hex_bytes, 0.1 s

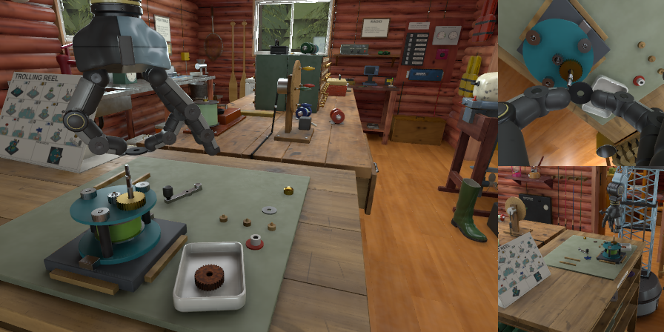R -163 135 417, 1 100 1, 91 -1 42, 23, tips 0 -25 158, 30 106 170, 0 22 160, -30 105 171. Camera 1223, 0 35 93, 100 -1 0

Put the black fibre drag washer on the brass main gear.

7FC7DC83A8078047E4F22800800800800800800800800800800800800
